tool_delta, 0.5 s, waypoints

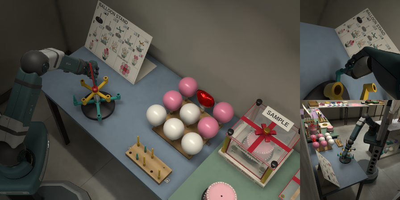R -287 1477 1199, 6 100 -1, 32 -1 95, 1, tips 15 38 124, 22 56 125, 4 52 126. Base. Camera 1597, 1 82 58, 100 -1 0

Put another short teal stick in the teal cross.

R501500520500500500499t501515495i499488496m500495498
